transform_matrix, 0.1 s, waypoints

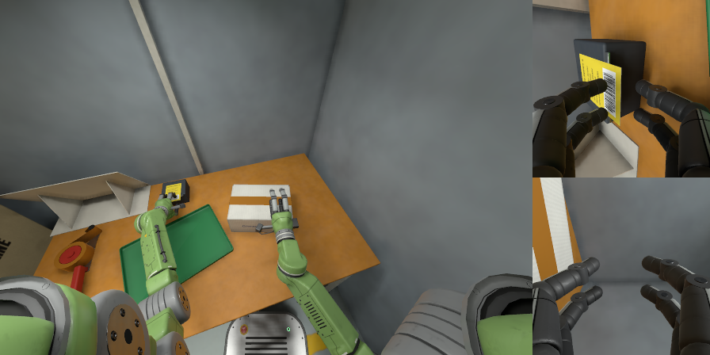R 509 -38 258, 99 13 -5, 5 0 100, 45, tips 19 -30 146, 18 30 147, -18 30 147, -18 -31 147. L 608 465 79, 76 21 -62, -60 -16 -79, 30, tips 18 23 146, 18 -23 147, -18 -23 146, -18 23 147. Base. Head 0 48. Camera 111 1 812, 67 0 -74, 0 -100 0
right matrix: -0.130 0.049 0.990 0.509 0.991 -0.004 0.130 -0.038 0.011 0.999 -0.048 0.258; gripper: 0.045; thumb: 0.019 -0.030 0.146; index: 0.018 0.030 0.147; middle: -0.018 0.030 0.147; ring: -0.018 -0.031 0.147
left matrix: 0.263 -0.597 0.758 0.608 -0.965 -0.159 0.209 0.465 -0.004 -0.786 -0.618 0.079; gripper: 0.030; thumb: 0.018 0.023 0.146; index: 0.018 -0.023 0.147; middle: -0.018 -0.023 0.146; ring: -0.018 0.023 0.147
base: 0.000 0.000 0.000
head: -0.002 0.837

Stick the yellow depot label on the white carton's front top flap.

right matrix: -0.120 0.036 0.992 0.508 0.993 -0.001 0.121 -0.039 0.005 0.999 -0.036 0.258; thumb: 0.019 -0.031 0.146; index: 0.018 0.031 0.147; middle: -0.018 0.031 0.147
left matrix: 0.272 -0.594 0.757 0.620 -0.962 -0.165 0.216 0.467 -0.004 -0.787 -0.616 0.078; gripper: 0.029; index: 0.018 -0.022 0.147; middle: -0.018 -0.022 0.147; ring: -0.018 0.022 0.147
base: 0.001 0.001 0.000
head: -0.019 0.825
